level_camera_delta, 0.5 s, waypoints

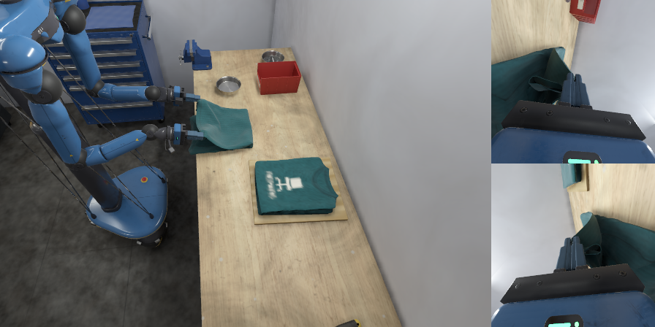R -184 980 860, 97 22 13, -22 97 -3, 3. L -224 979 1117, 97 22 12, 22 -97 3, 3. Base. Camera 1991, 2 81 58, 100 -3 0

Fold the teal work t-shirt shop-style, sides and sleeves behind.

R483531497501500490497 L482532499501499491497 B500500500
